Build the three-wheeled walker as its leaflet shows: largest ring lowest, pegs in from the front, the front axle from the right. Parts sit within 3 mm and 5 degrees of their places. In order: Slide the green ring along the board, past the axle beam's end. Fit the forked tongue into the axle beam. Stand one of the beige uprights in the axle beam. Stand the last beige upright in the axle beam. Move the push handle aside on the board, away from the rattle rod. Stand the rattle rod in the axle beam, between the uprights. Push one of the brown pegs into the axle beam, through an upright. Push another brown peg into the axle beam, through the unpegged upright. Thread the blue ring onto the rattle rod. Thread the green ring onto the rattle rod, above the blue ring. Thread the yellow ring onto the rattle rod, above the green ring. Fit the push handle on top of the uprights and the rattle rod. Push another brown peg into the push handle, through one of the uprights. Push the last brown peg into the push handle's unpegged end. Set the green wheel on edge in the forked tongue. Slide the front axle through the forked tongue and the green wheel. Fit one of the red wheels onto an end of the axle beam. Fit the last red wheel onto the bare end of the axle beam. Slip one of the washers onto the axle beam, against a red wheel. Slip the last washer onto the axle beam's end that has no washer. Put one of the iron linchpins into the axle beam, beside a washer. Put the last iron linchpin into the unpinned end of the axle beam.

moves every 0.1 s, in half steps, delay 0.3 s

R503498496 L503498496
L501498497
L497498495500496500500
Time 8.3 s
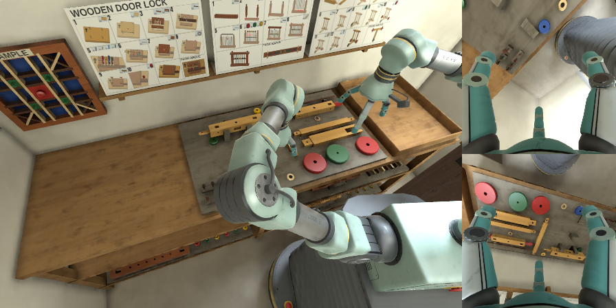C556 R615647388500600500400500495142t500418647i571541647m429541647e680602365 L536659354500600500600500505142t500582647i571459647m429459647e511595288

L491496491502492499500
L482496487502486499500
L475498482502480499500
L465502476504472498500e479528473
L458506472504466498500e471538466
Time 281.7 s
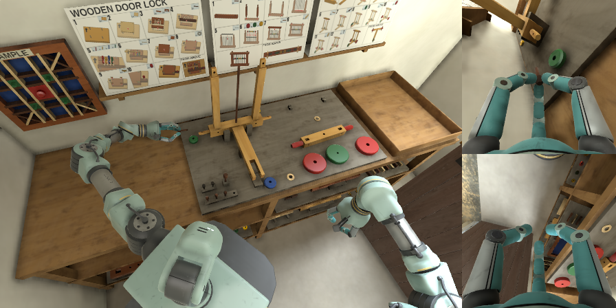C556 R600701312501600500487500599028t500478647i519511646m481511646e621658246 L440727434591532527510548413010t500514644i511493644m490493644e380673357

R501464497e500468504 L501462497e505466504
R501444497e500448504 L501442497e505446504
R500430496e498436505 L500430496e504438503
R500424496e497430504 L501422497e501434502
R500428496e498432505 L501426497e501438502
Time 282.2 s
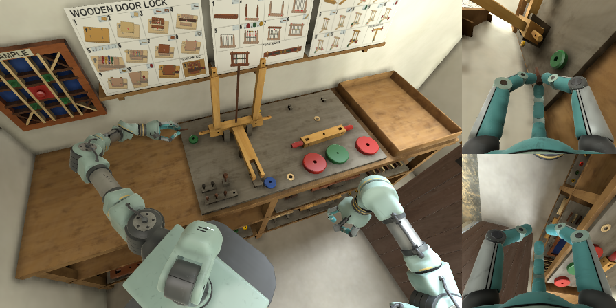C556 R600698312501600500488500599028t500478647i519511646m481511646e621654246 L440724434591532527510548413010t500514644i511493644m490493644e380669356

R501436497e498440505 L501434497e504442503
R499446498e500448504 L501446497e506446506
R501462497e500462504 L501460497e509454509
R501478497
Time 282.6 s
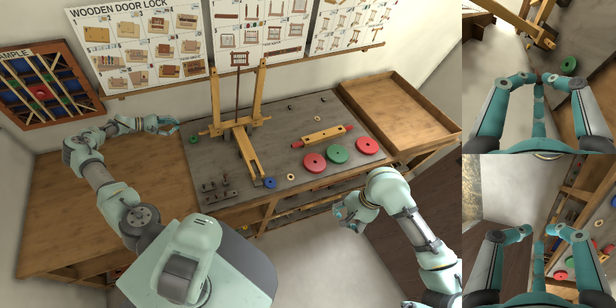C556 R600687311501600501487500599028t500478647i519511646m481511646e621642246 L440712434591532527510548413010t500514644i511493644m490493644e379658356

hold
L501494497
hold
hold
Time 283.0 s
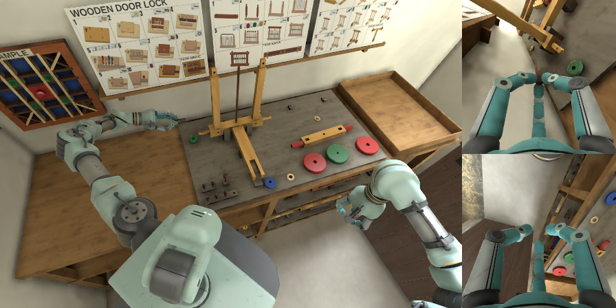C556 R600681312501600500487500599028t500478647i519511646m481511646e621638246 L440707434591532527510548413010t500514644i511493644m490493644e380652357

hold
hold
Lm504503498 B502496505
B505489515
B509480527
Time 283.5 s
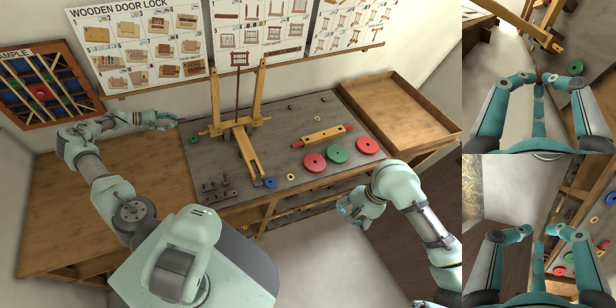C556 R600681312501600500487500599028t500478647i519511646m481511646e621637246 L440707434591532527510548413010t500514644i511493644m490493644e380652357

B513472539
B517464549
B521458559
B524452567
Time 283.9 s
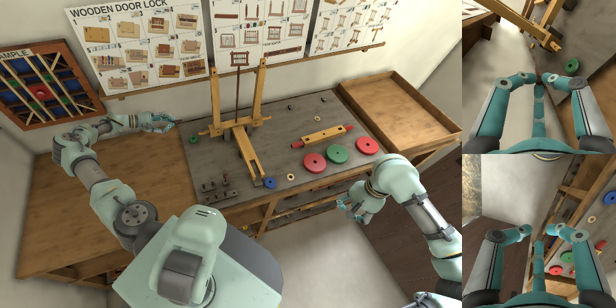C556 R602681318501600501481500598028t500478647i519511646m481511646e629638253 L435707429589532533516548413010t500514644i511493644m489494644e381652348

B527447574
B529444579
B530442582
B531442583
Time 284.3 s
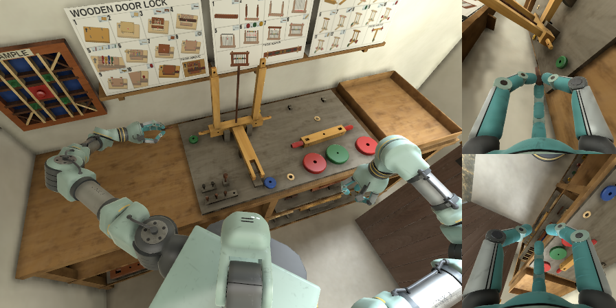C556 R610681336501600501463500593028t500478647i519511646m481511646e647638277 L424706414581532549531548418010t500514644i511493644m489494644e386652324

B530442582
B529444580
B527446575
B526451569
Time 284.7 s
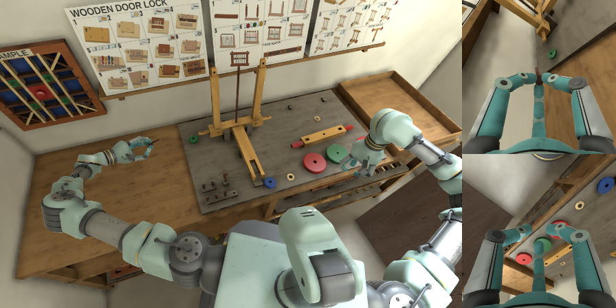C556 R614681360500600501442500582028t500478647i519511646m481511646e663638312 L415706393567532567550548427010t500514644i511493644m489494644e398652296

B522456561
B518463552
B514470542
B511478531
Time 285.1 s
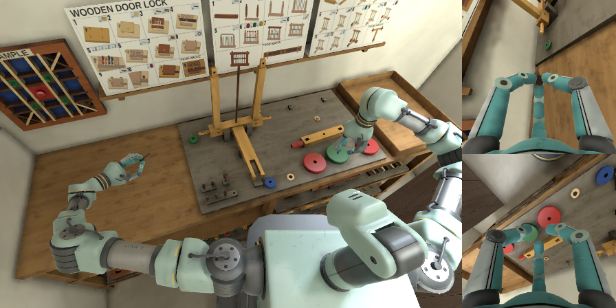C556 R612681381500600501427500568028t500478647i519511646m481511646e670637343 L411706373552532579563548439010t500514644i511493644m489494644e414652275

B506486519
hold
hold
R497496495
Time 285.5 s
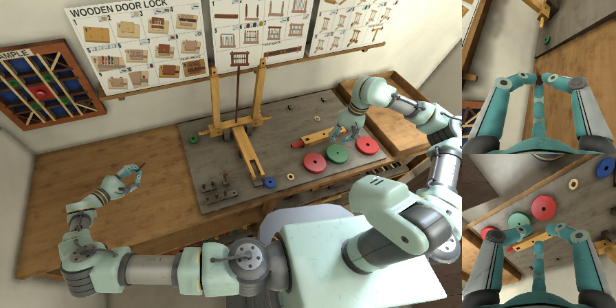C556 R610681391500600501421500561028t500478647i519511646m481511646e671637359 L410706364544532584569548445010t500514644i511493644m489494644e423652266

hold
hold
Lt500496498i493504496
hold
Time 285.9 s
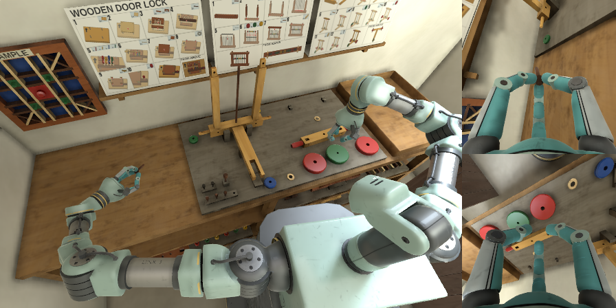C556 R609681390500600501421500561028t500478647i519511646m481511646e671637359 L409707363544532584569548445010t500514644i511493644m489494644e423652266

hold
hold
L514502504503500501500
L531508511507498501500
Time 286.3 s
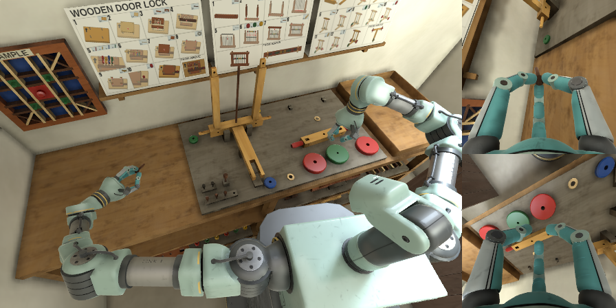C556 R610681390500600501421500561028t500478647i519511646m481511646e671638359 L410706363545532584569548445010t500514644i511493644m489494644e423652266

L561520526515498499500
L586528538522496500500
L608534550529494498500
L618532556530492498500
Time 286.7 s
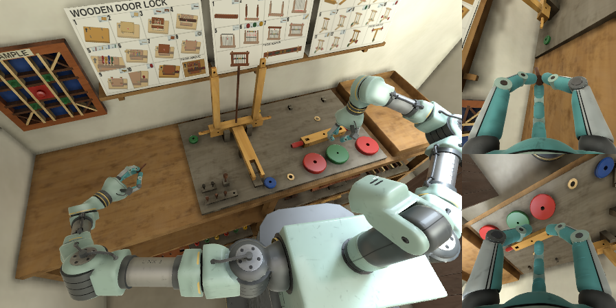C556 R610681390500600501421500561028t500478647i519511646m481511646e671637359 L413708365544529585569549447010t500514644i511493644m489494644e423653266

L624522559530490498500
L626508563530486498500
L624490568530482498500
L621474570528478497500
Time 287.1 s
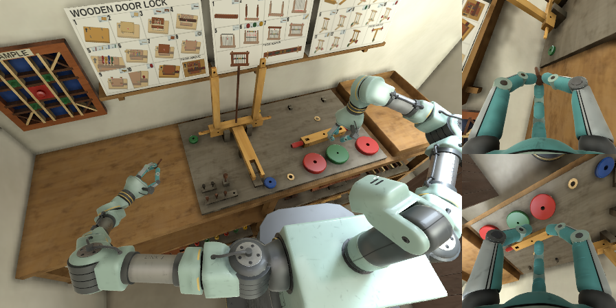C556 R610681390500600501421500561028t500478647i519511646m481511646e671637359 L431713374541514590571556458010t500514644i511493644m489494644e423657271

L615458573523472497500e511534551
L612448574517468498500e513530554
L606446573507464501500e515526562
L600452569500462500500
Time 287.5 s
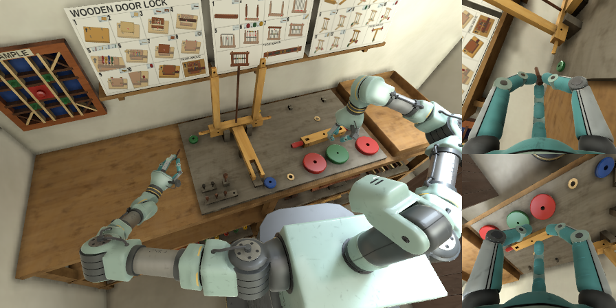C556 R610681390500600501421500561028t500478647i519511646m481511646e671637359 L450710386531499595576560476010t500514644i511493644m489494644e425663277

L595468565492460502500
L593486564485458506500
L593512560478456509500
L591536556473456510500
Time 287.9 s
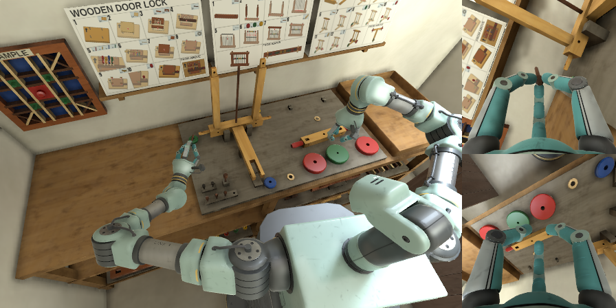C556 R610681390500600501421500561028t500478647i519511646m481511646e671637359 L466702397511495599580560493010t500514644i510493644m489494644e427667288

L591560552472460510500e584552637
L589574548470462511500
L586584543471466513500
L581586538474468511500
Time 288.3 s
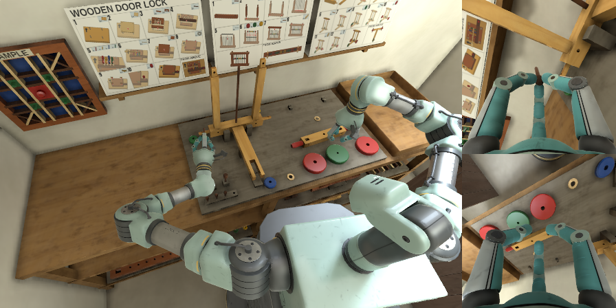C556 R610681390500600501421500561028t500478647i519511646m481511646e671637359 L479706407488508599578563505010t500514644i510493644m489494644e437675307

L565574529478474509500
L547556520485480506500
L526532511491488505500
Li494505496m505502498
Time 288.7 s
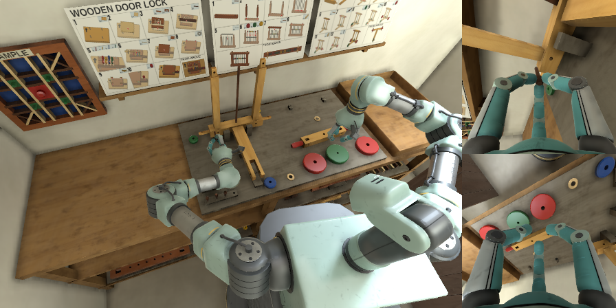C556 R610681390500600501421500561028t500478647i519511646m481511646e671637359 L492720414470520593572569508010t500514644i510493644m489494644e453684324

L504502500498498501500
L501498497
hold
hold
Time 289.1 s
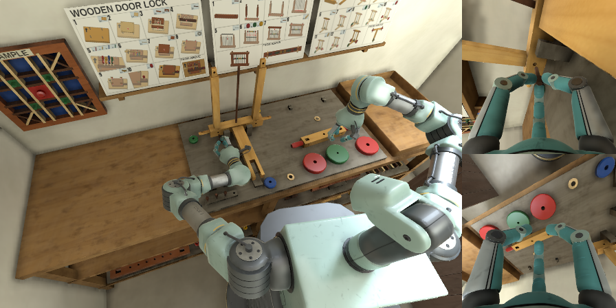C556 R610681390500600501421500561028t500478647i519511646m481511646e671637359 L495725416465523591570571509010t500514644i511494644m489494644e459686328

hold
hold
L496498497
hold
L496498497
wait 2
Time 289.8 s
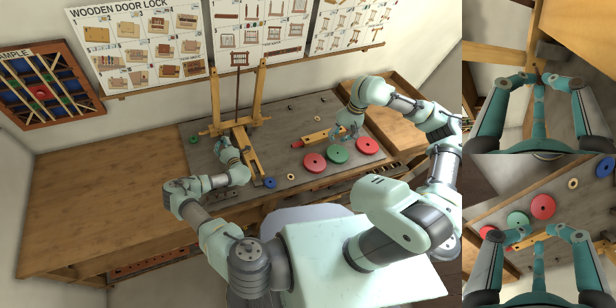C556 R610681390500600501421500561028t500478647i519511646m481511646e671637359 L495725416465524591571570509010t500514644i511494644m489494644e459686328

hold
L500496500
L500496504503500501500
L500496509
L499496512503498501500
L498496513503498501500
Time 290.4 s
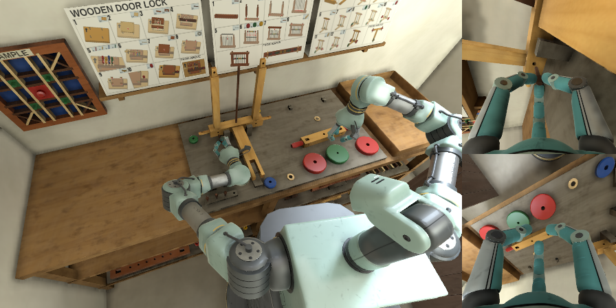C556 R610681390500600501421500561028t500478647i519511646m481511646e671637359 L494725416465524591570570509010t500514644i511494644m489494644e459686328

L497496511
L495496512
L495496512
L495496512
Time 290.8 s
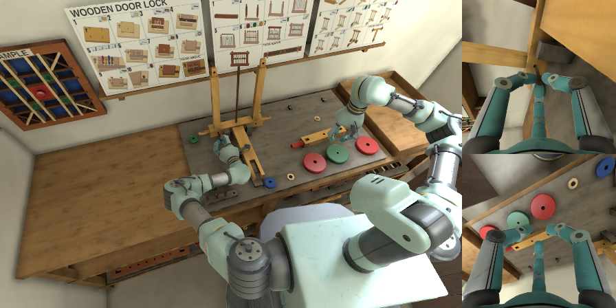C556 R610681390500600501421500561028t500478647i519511646m481511646e671637359 L494725418464522591570571511010t500514644i511494644m489494644e460687329

L497498511
L497498508
hold
hold
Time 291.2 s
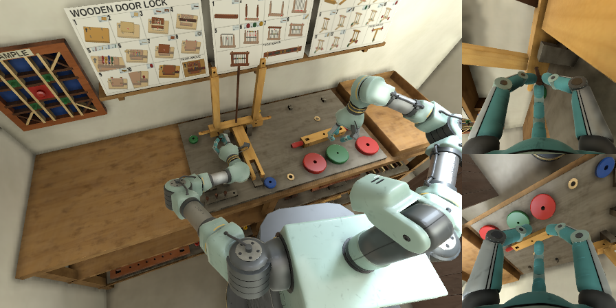C556 R610681390500600501421500561028t500478647i519511646m481511646e671637359 L493725421464522591570571511010t500514644i511494644m489494644e460687330

L499496498
hold
hold
Li495503497m506504497
L498496501
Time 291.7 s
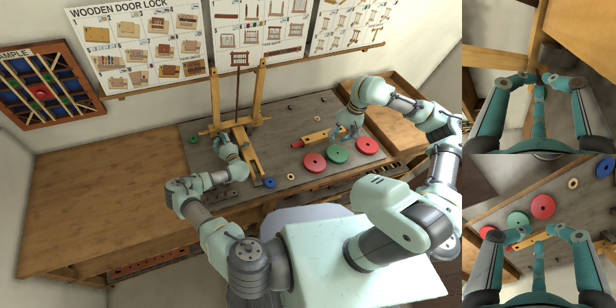C556 R610681390500600501421500561028t500478647i519511646m481511646e671637359 L493725421464522591570571511010t500514644i511494644m489494644e461687330

L497496506
L496496509
L495498512
L495498512t500497499i495503498m505503498
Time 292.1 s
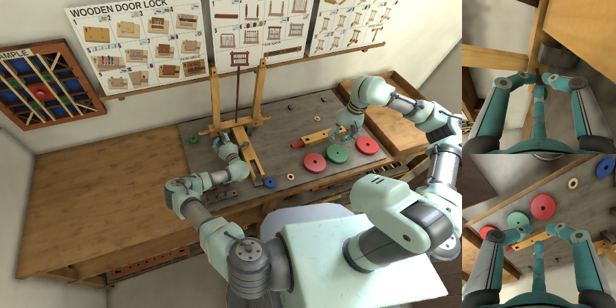C556 R610681390500600501421500561028t500478647i519511646m481511646e671637359 L493725422464522591570571511010t500514644i511493644m490494644e461687330

L495496512t500498500i497502499m503501499
L495496512i498502499
L495496512t500498499
L495496512
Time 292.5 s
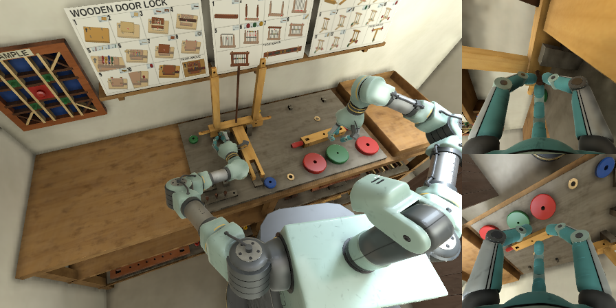C556 R610681390500600501421500561028t500478647i519511646m481511646e671637359 L492725424464522591570571511010t500515645i511494644m489494645e461687330

L495496512
L495496512
L496496514t500496498i496502498m504502497
L496496514t500495498i495502498m505503497
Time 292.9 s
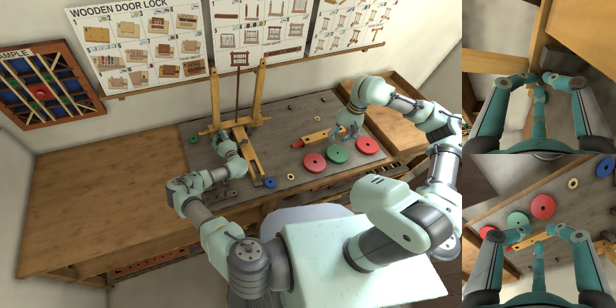C556 R610681390500600501421500561028t500478647i519511646m481511646e671637359 L492725426464522591570571511010t500515645i511494644m489494645e462686331

L497496511m506503497
Li495503498
hold
hold
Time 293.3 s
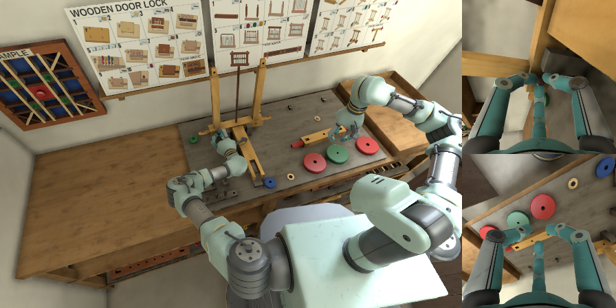C556 R610681390500600501421500561028t500478647i519511646m481511646e671637359 L491725428464522591570571511009t500515645i509494643m489494644e462686331

L499498498i497502498
hold
hold
hold
hold
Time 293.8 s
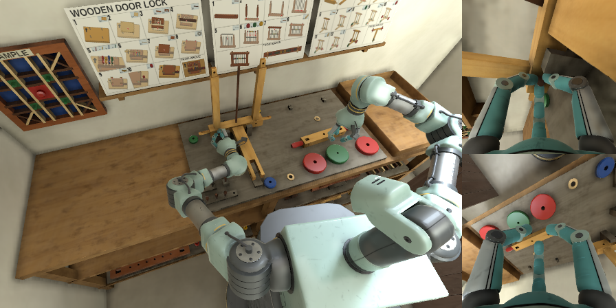C556 R610681390500600501421500561028t500478647i519511646m481511646e671637359 L491725428464522591570571511009t500515645i509495643m489494644e462686331

L501496497
hold
hold
hold
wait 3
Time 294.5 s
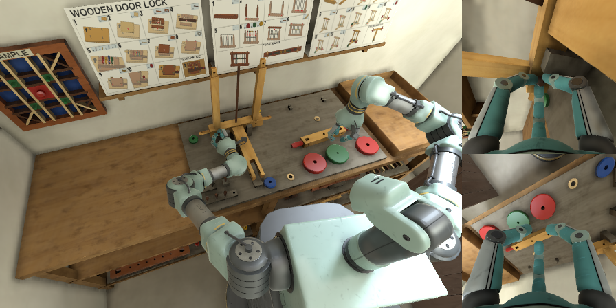C556 R610681390500600501421500561028t500478647i519511646m481511646e671637359 L491725428464522591570571511009t500515645i509494643m489494644e462686331

hold
L499496498t500496498i498502499m504502498
L498496501t500499500i499501500m501501500
L497498504t500501500i501500500m499500500
Lt500502500i502499500m498499500
Lt500503500i503498500m498498500
hold
L498498501i503498501
Lt500503501i503498502m498499500
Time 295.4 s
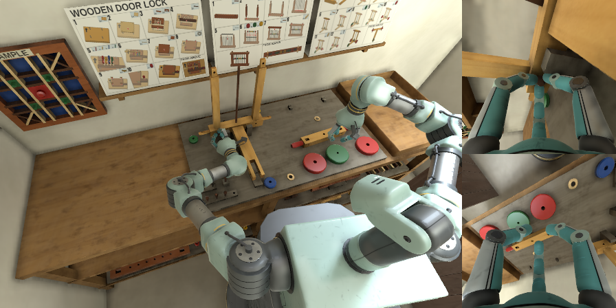C556 R610681390500600501421499561028t500478647i519511646m481511646e671637359 L491725428464522591570571511012t500517645i509494642m487493645e462686331

Lt500504501i504498502
hold
Lt500504501
Lt500504502i505497503m501500500
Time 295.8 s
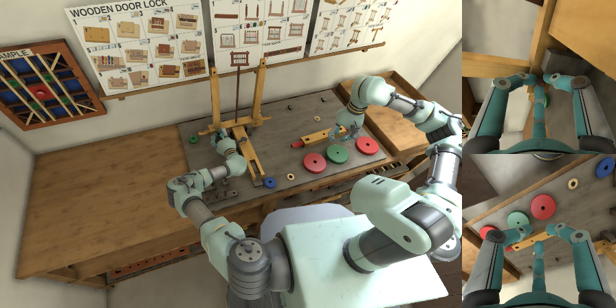C556 R610681390500600501421500561028t500478647i519511646m481511646e671637359 L491725428464522591570571511014t500517645i510494642m486492644e462686331

L501496497
L506494486t500504502
L512490471500500500500i506496503
L520484451500502500500
L523480436499506503500i499500500
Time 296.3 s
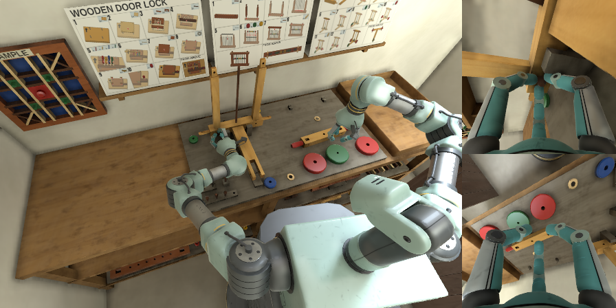C556 R610681390500600501421500561028t500478647i519511646m481511646e671637359 L491725428464522591570571511015t500519645i511494642m486492644e462686331

L517476437498514505500t500499500i499500500m497499501
L510474445497524511500i501500501m496498502
L499472460497534515500i503499502
L495470469496542518500i503499501m497498501e436454459
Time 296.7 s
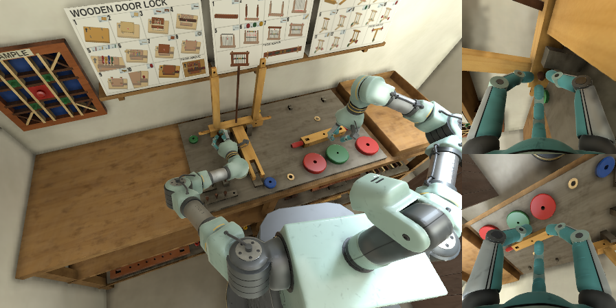C556 R610681390500600501421500561028t500478647i519511646m481511646e671637359 L494722421466522591570571509020t500522647i515491645m486492644e458686328

L491470475496546518500t500501500
L491468475494548519500i502499500
L491468478495548521500
L492468477495548521500
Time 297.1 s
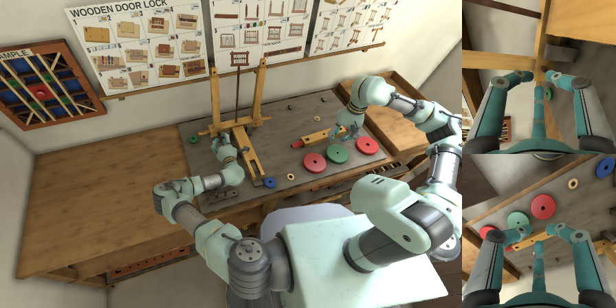C556 R610681390500600501421500561028t500478647i519511646m481511646e671637359 L494718415481522596564577495024t500521646i517490646m482490646e449680322

R501498497 L491470478497546520500
L492470477498546522500
L492470477500546521500
L493470479500548521500
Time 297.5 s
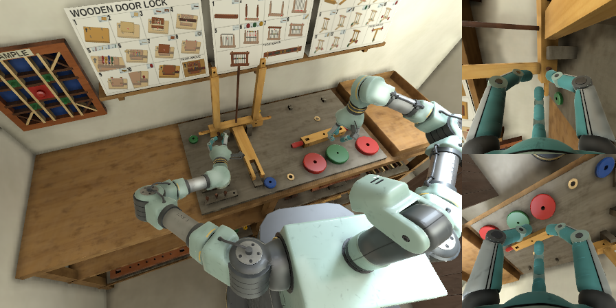C556 R610681390500600501421500561028t500478647i519511646m481511646e671637359 L494714412504523597551583478027t500522646i518489646m482489646e439671313

L493470479500548521500
L493470479500548522500
L496470480500548522500
L494470480501546524500
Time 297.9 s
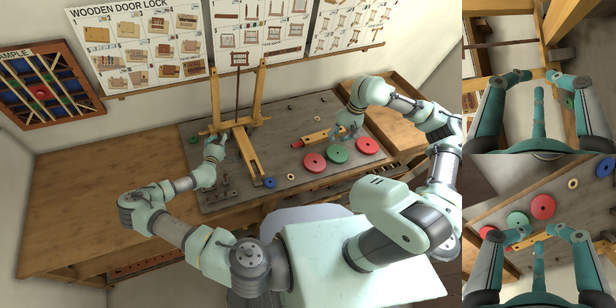C556 R610681390500600501421500561028t500478647i519511646m481511646e671637359 L493710408525526593534588467027t500522646i519489646m481489646e433664306

L496472480503546523500
L496472480503546523500
L496474480503546523500
L496474480504546525500
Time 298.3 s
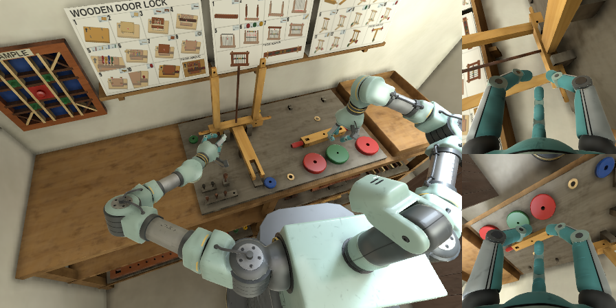C556 R610681390500600501421500561028t500478647i519511646m481511646e671637359 L492705405545530584514591461027t500522646i519489646m481489646e430659301

L498474479504546525500
L498474479506546524500
L500472479507546526500
L500474479507544526500
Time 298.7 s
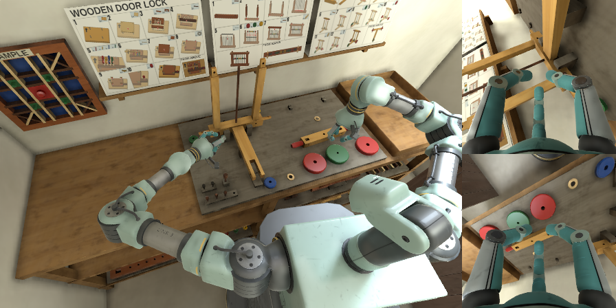C556 R610681390500600501421500561028t500478647i519511646m481511646e671637359 L492702402561535572492592462027t500522646i519489646m481489646e429661297

L501472481507544526500
L501474481507544526500
L503474480510544527500
L503476480510544527500
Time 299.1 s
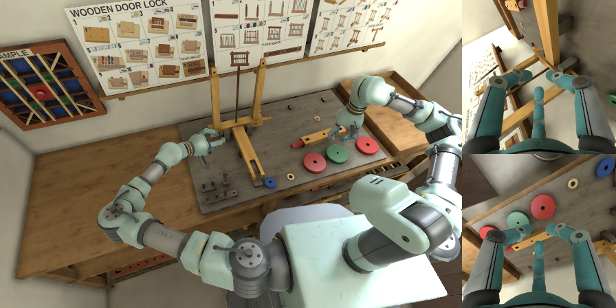C556 R610681390500600501421500561028t500478647i519511646m481511646e671637359 L492698399571542556470591470027t500522646i519489646m481489646e429660299

L502474478510542528500
L502474478509542529500
L505474479509540529500
L505476479509540529500
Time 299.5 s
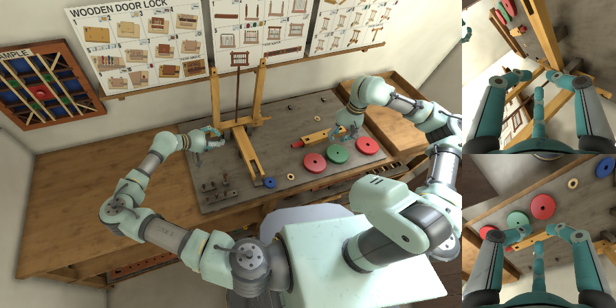C556 R610681390500600501421500561028t500478647i519511646m481511646e671637359 L492695395576550541452586484027t500522646i519489646m481489646e431658303

L507478478510540531500
L507478478508540532500
L506476477509540534500
L508476476509538534500
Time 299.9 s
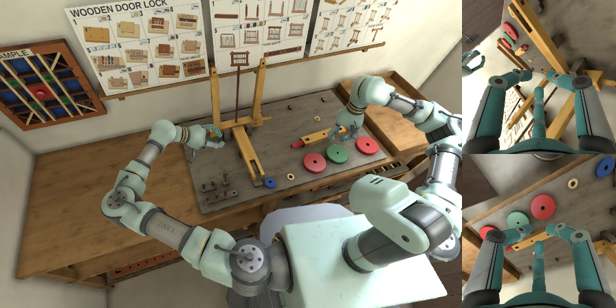C556 R610681390500600501421500561028t500478647i519511646m481511646e671637359 L492692392575561527437577500027t500522646i519489646m481489646e432654308

L508476476510536536500
L508478476510536536500
L509478475509534538500
L509478475507534539500
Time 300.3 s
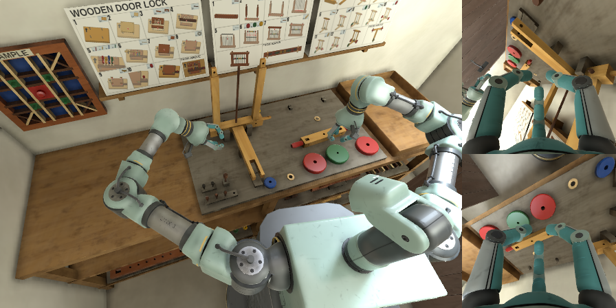C556 R610681390500600501421500561028t500478647i519511646m481511646e671637359 L493689388567573515426564519027t500522646i519489646m481489646e434649312

L511478474505532540500
L511478474505530540500e522450529
L510478472505528543500e520452525
L510478472505526545500e523450526
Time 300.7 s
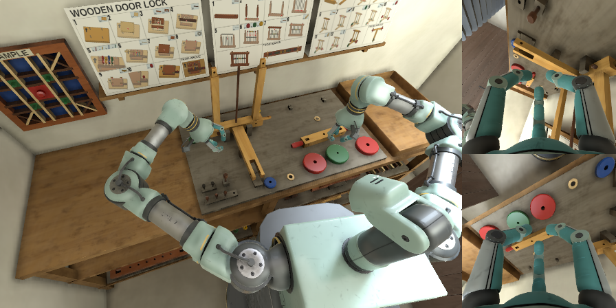C556 R610681390500600501421500561028t500478647i519511646m481511646e671637359 L494686384553585507420547537027t500522646i519489646m481489646e437643315

L511476469502524546500
L511480469500520547500
L511480469499518546500
L510480472499514541500
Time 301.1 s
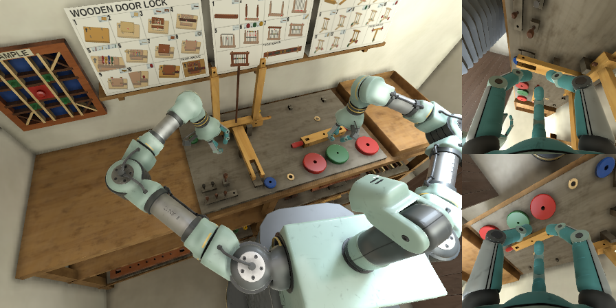C556 R610681390500600501421500561028t500478647i519511646m481511646e671637359 L495683380532595503418526551027t500522646i519489646m481489646e440635319

L507482478499510532500
L505488484499506523500
L502492490499504514500
hold
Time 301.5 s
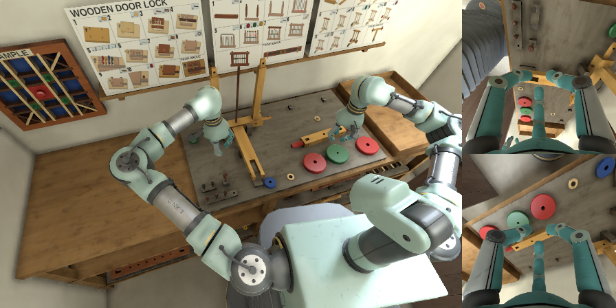C556 R610681390500600501421500561028t500478647i519511646m481511646e671637359 L495681376508600501419506558027t500522646i519489646m481489646e444627323

hold
hold
hold
B500501505
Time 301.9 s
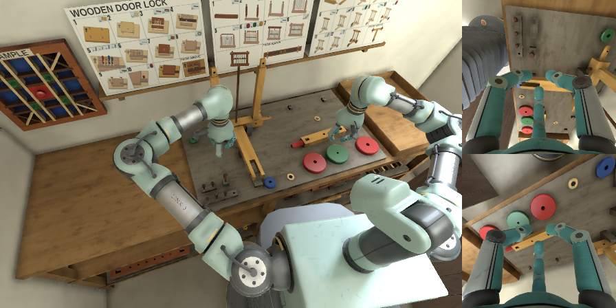C556 R610681390500600501421500561028t500478647i519511646m481511646e671637359 L496680374500600500420500560027t500522646i519489646m481489646e446625324

B500505518
B499510536
B499515551
B498518563
B498520569
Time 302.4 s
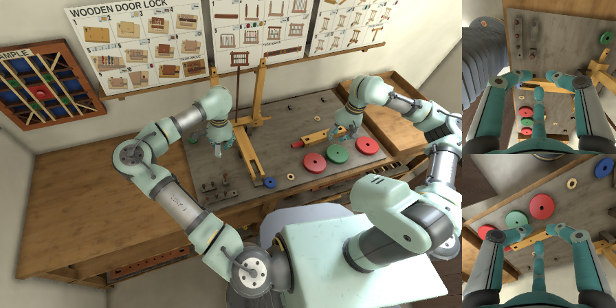C556 R606681392500600501419499558028t500478647i519511646m481511646e665637363 L492679372499600500418500558027t500522646i519489646m481489646e441625318

B498520569
B498518563
B499515552
B499510536
